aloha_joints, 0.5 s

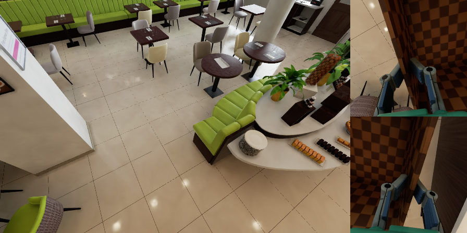R joints 143 18 53 107 -43 -68 61, 427 -117 1134, 0 0 -100, 1 -100 0, 6. L joints 147 17 47 107 -39 -65 57, 427 113 1135, 0 1 -100, 1 -100 -1, 6. Torso joints 338. Base. Camera 665 692 2427, 19 58 -79, 96 -28 2
[2.562, 0.289, 0.823, 1.875, -0.677, -1.129, 0.998, 0.05, 2.493, 0.320, 0.918, 1.859, -0.757, -1.191, 1.064, 0.05, 0.338, 0.000, 0.000, 0.000]

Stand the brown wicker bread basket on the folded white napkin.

[2.567, 0.286, 0.828, 1.878, -0.675, -1.125, 1.003, 0.00, 2.497, 0.323, 0.920, 1.865, -0.756, -1.186, 1.067, 0.00, 0.338, 0.093, 0.127, 0.295]
